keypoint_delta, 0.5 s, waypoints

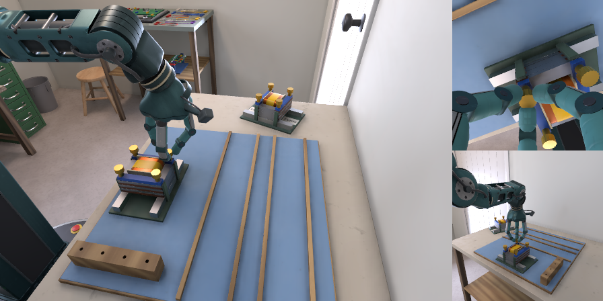R -134 354 429, -13 99 -6, -88 -15 -45, 13, tips 0 -15 151, 13 7 152, -13 7 151. Base. Camera 455, -2 64 77, 100 3 0

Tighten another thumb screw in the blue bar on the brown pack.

R501499495507500501490499520t500497500i503502500m498501500 B500500500
